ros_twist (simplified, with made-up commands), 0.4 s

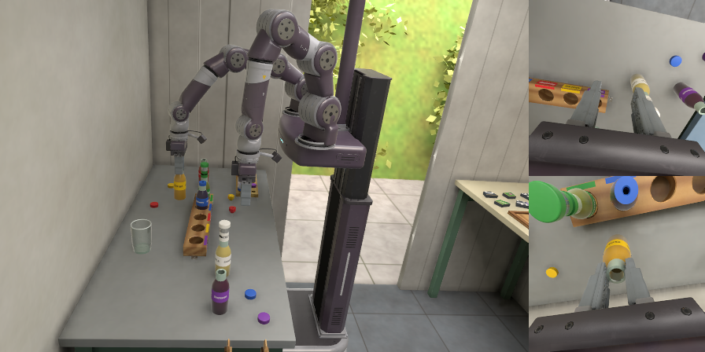R 519 -12 177, -1 -1 -100, 1 100 -1, 25. L 280 300 224, -1 0 -100, 0 100 0, 44. Base. Camera 334 1348 744, -9 -92 -39, -99 7 8

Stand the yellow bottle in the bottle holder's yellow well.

right_twist: {linear: {x: -0.100, y: 0.213, z: 0.006}, angular: {x: 0.00, y: 0.00, z: 0.00}}
right_gripper: {position: 0.000}
left_twist: {linear: {x: 0.000, y: 0.001, z: 0.000}, angular: {x: 0.00, y: 0.00, z: 0.00}}
left_gripper: {position: 0.044}
cmd_vel: {linear: {x: 0.000, y: 0.000}, angular: {z: 0.000}}
